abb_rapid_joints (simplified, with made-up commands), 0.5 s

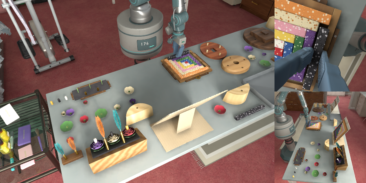R joints -22 31 136 -4 13 -74, 376 116 33, 0 1 -100, -99 -16 0, 17. Torso joints 161. Base. Camera 1384 -395 860, -67 15 -73, 27 96 -5
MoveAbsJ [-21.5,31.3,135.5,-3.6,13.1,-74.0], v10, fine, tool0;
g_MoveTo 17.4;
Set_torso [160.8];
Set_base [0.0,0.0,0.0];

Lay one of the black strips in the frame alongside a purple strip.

MoveAbsJ [-20.3,32.1,135.1,-4.0,12.6,-74.7], v20, fine, tool0;
g_MoveTo 13.1;
